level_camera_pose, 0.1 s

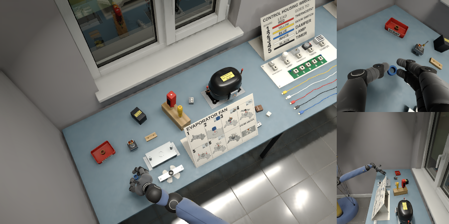R -246 1554 390, -47 73 49, 51 -23 83, 18, tips 0 -21 176, 15 19 177, -15 21 178. Base. Camera 1642, -4 89 45, 100 4 0
R439888348453573549551477583018t500500500i500500500m500500500 B500500500

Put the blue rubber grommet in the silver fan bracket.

R450886356457573553557476579003t500504499i500499500m500495499
